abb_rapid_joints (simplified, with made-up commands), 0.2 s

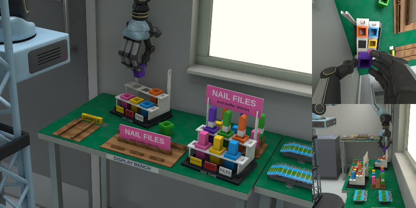R joints -37 63 -49 102 -114 -49 -35, 723 28 984, 0 2 -100, -98 19 0, 36, tips 0 -28 175, 30 25 177, 0 31 178, -30 25 177. Torso joints 717. Camera -755 -957 1605, 78 48 -41, 53 -85 2
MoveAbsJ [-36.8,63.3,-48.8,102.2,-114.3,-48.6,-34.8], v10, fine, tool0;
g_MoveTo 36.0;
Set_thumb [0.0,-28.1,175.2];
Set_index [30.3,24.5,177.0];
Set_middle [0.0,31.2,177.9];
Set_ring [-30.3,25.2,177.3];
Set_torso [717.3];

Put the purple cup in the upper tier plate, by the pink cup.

MoveAbsJ [-36.7,65.6,-47.4,99.6,-113.6,-48.0,-34.1], v200, fine, tool0;
g_MoveTo 21.2;
Set_thumb [0.0,-22.0,173.7];
Set_index [30.3,24.4,177.1];
Set_middle [0.0,22.4,176.0];
Set_ring [-30.3,24.7,177.0];
